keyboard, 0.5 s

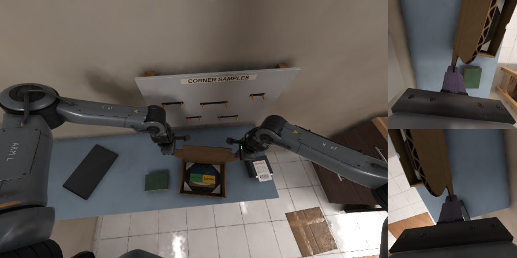R 223 682 197, -9 100 1, 8 0 100, 2. L -103 682 224, 9 100 0, -8 1 -100, 2. Base. Head 15 63. Camera 915, 0 89 45, 100 0 0

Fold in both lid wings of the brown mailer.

R> a3 r1 s12 e16 x2 L> d2 r1 s12 q16 x2
